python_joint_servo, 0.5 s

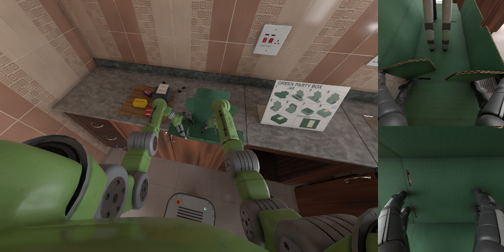R joints -16 14 48 29 36 -110 -37, 572 -52 896, 1 0 -100, 1 100 0, 126, tips 18 -74 147, 18 74 147, -18 74 147, -18 -74 147. L joints 11 12 54 12 79 -107 16, 564 110 908, 1 -72 -70, -100 1 -3, 126, tips 18 100 128, 18 -102 129, -18 -63 147, -18 70 145. Torso joints 800. Base. Head 12 56. Camera 98 16 1635, 55 12 -83, 21 -98 0
right.servo_j([-0.287, 0.244, 0.846, 0.500, 0.623, -1.927, -0.652])
right.gripper.move(0.126)
right.move_thumb(0.018, -0.074, 0.147)
right.move_index(0.018, 0.074, 0.147)
right.move_middle(-0.018, 0.074, 0.147)
right.move_ring(-0.018, -0.074, 0.147)
left.servo_j([0.189, 0.201, 0.945, 0.202, 1.379, -1.864, 0.276])
left.gripper.move(0.126)
left.move_thumb(0.018, 0.100, 0.128)
left.move_index(0.018, -0.102, 0.129)
left.move_middle(-0.018, -0.063, 0.147)
left.move_ring(-0.018, 0.070, 0.145)
torso.move(0.800)
base.move(0.000, 0.000, 0.000)
head.move(0.211, 0.979)

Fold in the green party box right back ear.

right.servo_j([-0.263, 0.039, 0.999, 0.649, 0.609, -1.941, -0.670])
right.move_index(0.018, 0.073, 0.147)
right.move_middle(-0.018, 0.073, 0.147)
left.servo_j([0.182, 0.244, 0.893, 0.180, 1.374, -1.860, 0.277])
left.move_middle(-0.018, -0.064, 0.147)
left.move_ring(-0.018, 0.061, 0.147)
torso.move(0.799)
head.move(0.208, 0.979)
